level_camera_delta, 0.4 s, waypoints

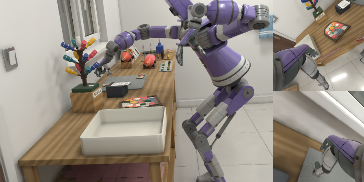R -275 463 2080, 9 100 -4, -94 10 32, 30, tips 16 16 107, 16 78 107, 6 43 74, -10 40 66. L 240 276 1454, 29 94 -14, 95 -30 -3, 96, tips 15 12 123, 21 -106 124, 4 -106 125, -12 -107 122. Base. Camera 560, -3 27 96, 99 11 0

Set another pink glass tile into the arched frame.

R493548596500573499501t500500500i500500500m500500500r500500500 L500500500500500501500 B500500500
